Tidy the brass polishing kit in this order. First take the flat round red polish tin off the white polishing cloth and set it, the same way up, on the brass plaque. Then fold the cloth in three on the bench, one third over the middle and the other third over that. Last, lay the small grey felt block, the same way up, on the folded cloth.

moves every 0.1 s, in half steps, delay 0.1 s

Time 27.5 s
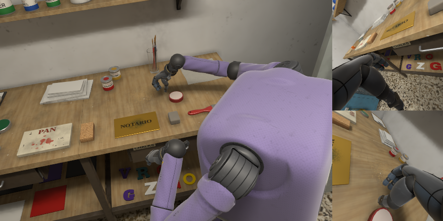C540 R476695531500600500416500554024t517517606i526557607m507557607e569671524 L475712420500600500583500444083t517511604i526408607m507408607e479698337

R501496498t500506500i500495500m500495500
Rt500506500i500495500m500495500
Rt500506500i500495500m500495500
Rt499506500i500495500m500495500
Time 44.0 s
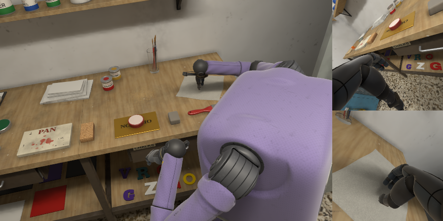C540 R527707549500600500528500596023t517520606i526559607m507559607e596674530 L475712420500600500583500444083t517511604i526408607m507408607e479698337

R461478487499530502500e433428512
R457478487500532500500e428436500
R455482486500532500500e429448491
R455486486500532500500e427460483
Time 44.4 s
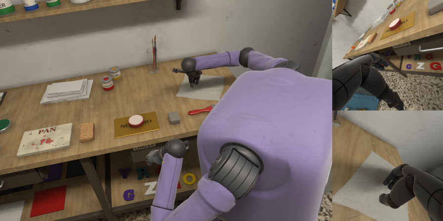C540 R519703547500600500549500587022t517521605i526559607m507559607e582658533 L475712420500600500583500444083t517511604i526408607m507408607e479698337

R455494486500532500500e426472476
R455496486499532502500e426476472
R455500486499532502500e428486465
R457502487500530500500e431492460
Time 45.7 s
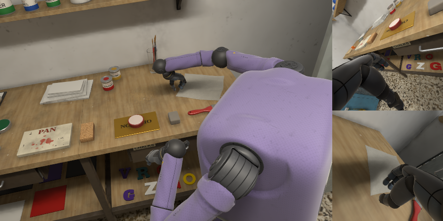C540 R497703541500600500586500552022t517521605i526559607m507559607e551648518 L475712420500600500583500444083t517511604i526408607m507408607e479698337

R505526515t500507498i500495498m500497499
R508536518500504500500t500503499i500497499m500499499
R506536517t501508498i500494498m500497499
R505532512500502500500t500499500i500499500m500500501
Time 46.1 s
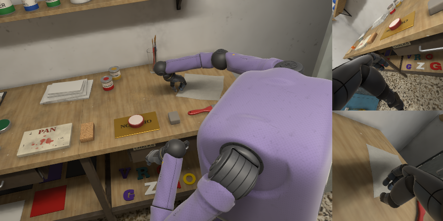C540 R498709545500600500587500550015t517525604i526556606m507556606e550652516 L475712420500600500583500444083t517511604i526408607m507408607e479698337

R503524506500502500500t500505499i500496499m500499500
R504522500t499495502i500503501m500503501
R504518498
R503508499
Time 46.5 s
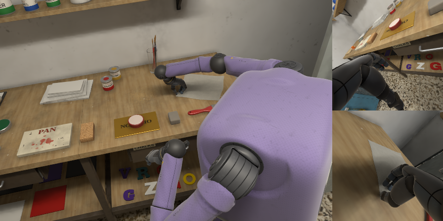C540 R498715546501600500587500549012t517528604i526555606m507555606e549655515 L475712420500600500583500444083t517511604i526408607m507408607e479698337

Rt500496501
Rt500495501i500503501m500503501
Rt500494501
R504506498t500501501i500498501m500498501
R505506499t500502501i500497501m500497501
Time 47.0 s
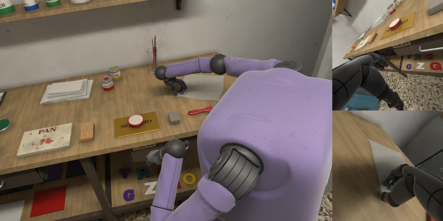C540 R498715546500600500587500549014t516526605i526556606m507556606e548655514 L475712419500600500583500444083t517511604i526408607m507408607e479698337

R509504501t500503501i500497501m500497501
R511506501t500505500i500496500m500496500
R511506501t500506500i500495500m500495500
R512506502t500507499i500495500m500495500
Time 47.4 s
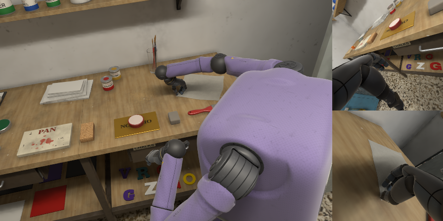C540 R499715547500600500587500549007t516528606i526551606m507551606e550655516 L475712419500600500583500444083t517511604i526408607m507408607e479698337

Rt501507499i500495500m500495500
R509506501t501507499i500495500m500495500
R507506500500500500500t501505500i500495500m500495500
R507506500t500505500i500495500m500495500
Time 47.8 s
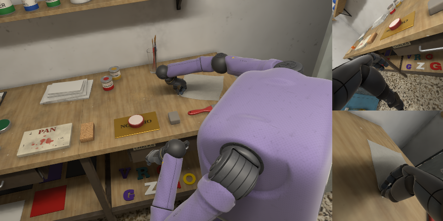C540 R500715547500600500587500549000t516533606i526546606m507546606e550655516 L475712419500600500583500444083t517511604i526408607m507408607e479698337

R507504500t500500499i500495500m500495500
R511492501t501507498i500497498m500498499
R514476503t501516495i500492496m500495498
R514466503t502522491i500489493m500494496
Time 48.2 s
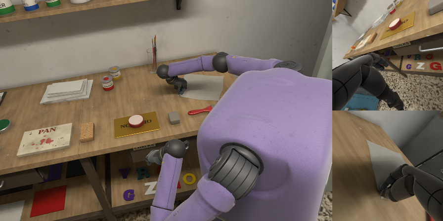C540 R501714548500600500587500549000t517533606i526543607m507543607e552654518 L475712420500600500583500444083t517511604i526408607m507408607e479698337

R514466503t502520491i500488493
R509480501m500494497e502486504
Rm500494497
Rt501509497i500495497m500498499
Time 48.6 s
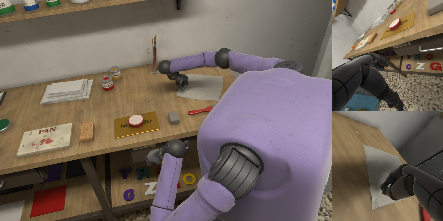C540 R503709549500600500587500549000t517538605i526542606m507542606e555651521 L475712420500600500583500444083t517511604i526408607m507408607e479698337

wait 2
Rt501508497i500495497
Rt500504499i500498499m500499500
Rt501501500i500500499m500501500
R503496499t501501499
hold
Rt501503498i500498499
R499500497m500499500
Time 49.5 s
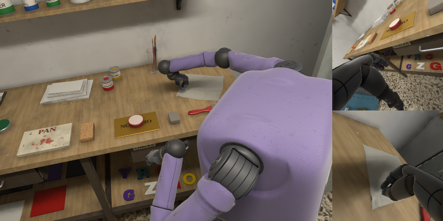C540 R503709549500600500587500549000t517536605i526544606m507544606e555651521 L475712420500600500583500444083t517511604i526408607m507408607e479698337

R487506490t500498500i500502500m500503500
R479512484t500491501i500509501m500510501
R485518487t500487501i500513501m500509500
R493520492i500511500m500511500
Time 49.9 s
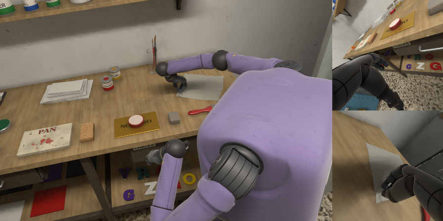C540 R499711547500600500587500549002t517531605i526550607m507550607e551652518 L475712420500600500583500444083t517511604i526408607m507408607e479698337

R499522497
R503520499i500503500m500503500
hold
hold
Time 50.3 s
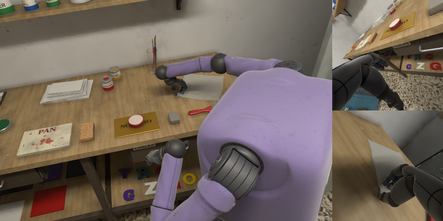C540 R499715546500600500587500549018t517523606i526557606m507557606e549654515 L475712419500600500583500444083t517511604i526408607m507408607e479697337

Rt500502499i500499500m500499500
R505506499t500506500i500495500m500495500
R507508500
R508508502i500496500m500496500
R511508501t500506499i500496500m500496500
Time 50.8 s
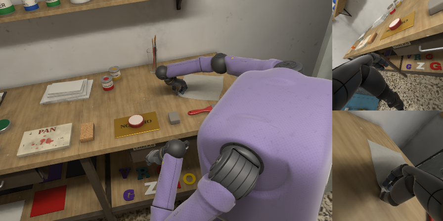C540 R499715547500600500587500549011t517526606i526553606m507553606e550654516 L475712419500600500583500444083t517511604i526408607m507408607e479698337

R511508501t500507499i500496500m500496500
R512508502i500496500m500496500
Rt500506500i500496501m500496501
R509506501t500505500i500496501m500496501
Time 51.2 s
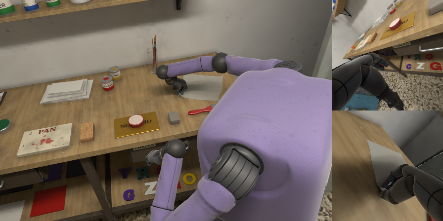C540 R500715547499600500587500549003t516530606i526549606m507549606e551654517 L475712419500600500583500444083t517511604i526408607m507408607e479698337

Rt500506499i500496500m500496500
Rt500508499i500495500m500495500
Ri500495500m500495500
Rt501508497i500497498m500498499
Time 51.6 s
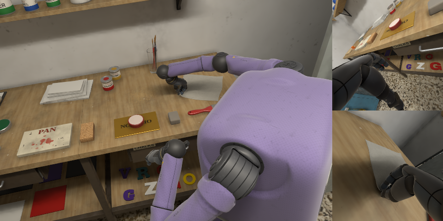C540 R500715547500600500587500549000t516531607i526545607m507545607e551654517 L475712420500600500583500444083t517511604i526408607m507408607e479698337

R504506498t502517494i500492495m500495497
R509494501t503524491i500487493m500492496
R514478503t503524491i500486493
R517464507
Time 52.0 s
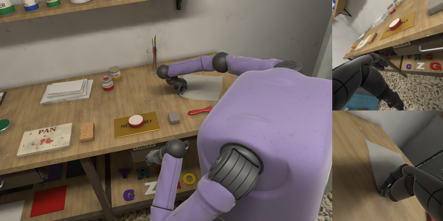C540 R501714547500600500587500549000t516532606i526544607m507544607e552654518 L475712420500600500583500444083t517511604i526408607m507408607e479698337

R516464504
R511478501
hold
hold
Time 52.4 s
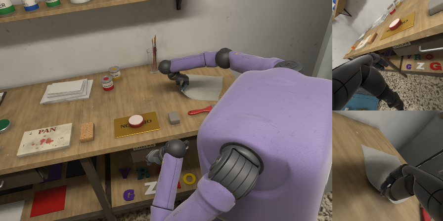C540 R503709549500600500587500549000t517533607i526544607m507544607e555651521 L475712420500600500583500444083t517511604i526408607m507408607e479698337

hold
R518486508
R536476521500498500500
R548480532500490500500e546482533
